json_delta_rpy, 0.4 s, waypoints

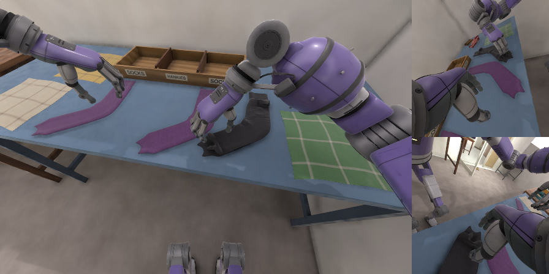R 432 -29 68, 2 -7 -100, -34 94 -7, 61, tips 15 9 124, 21 84 125, 4 85 125, -12 86 121. L 502 270 143, 0 0 -100, -40 92 0, 50, tips 15 -14 124, 21 -79 125, 4 -79 125, -12 -79 122. Base. Head 0 54. Camera 196 0 374, 59 0 -81, 0 -100 0

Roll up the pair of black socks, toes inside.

{"right": {"position": {"x": -2.2, "y": -0.2, "z": -51.2}, "rotation": {"roll": 1.1, "pitch": 0.2, "yaw": 4.4}, "thumb": {"thumb_x": -0.2, "thumb_y": -0.6, "thumb_z": 0.0}, "index": {"index_x": 0.0, "index_y": -0.2, "index_z": 0.0}, "middle": {"middle_x": 0.1, "middle_y": 0.6, "middle_z": -0.1}, "ring": {"ring_x": -0.1, "ring_y": 0.6, "ring_z": 0.0}}, "left": {"thumb": {"thumb_x": 0.2, "thumb_y": 0.2, "thumb_z": 0.0}, "index": {"index_x": 0.0, "index_y": -0.2, "index_z": 0.0}, "ring": {"ring_x": 0.0, "ring_y": -0.2, "ring_z": 0.0}}, "base": {"forward": 0.0, "left": 0.1, "turn_left": 0.0}, "head": {"pan": -0.1, "tilt": 0.0}}
